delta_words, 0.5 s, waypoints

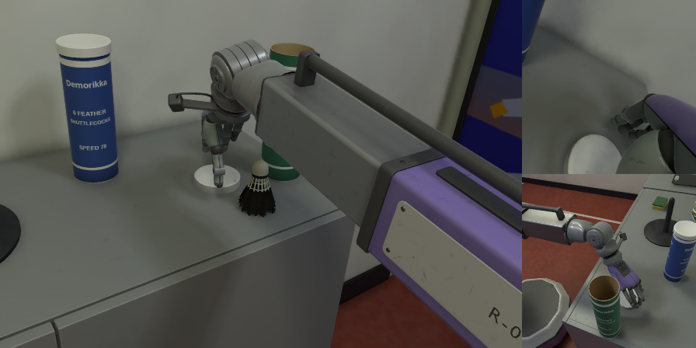R -50 416 764, 0 100 0, -22 0 98, 93, tips 15 -10 122, 21 103 119, 4 105 123, -13 105 120, -28 102 98. Camera 461, 4 49 87, 100 -7 0

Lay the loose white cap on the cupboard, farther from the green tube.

R right 1 down 10 away 5 tipaway 0t500500499i500500500m500500500r500501500l500500500
